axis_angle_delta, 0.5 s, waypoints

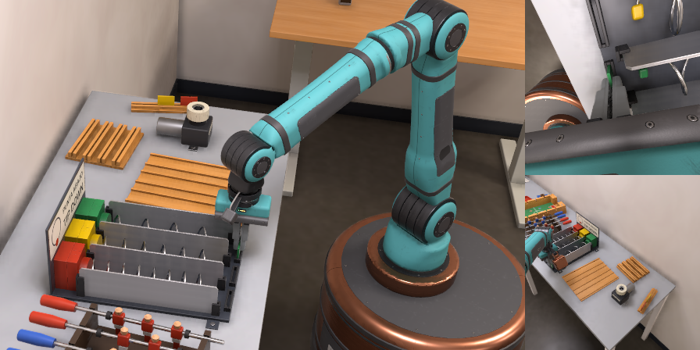R 416 563 843, 0 0 -100, 98 19 0, 3. Base. Camera 51 1907 2013, 20 -79 -58, -95 -30 9

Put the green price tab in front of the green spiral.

position: 0.0 0.0 -0.2; gripper: 1.5
base: 0.0 0.0 0.0
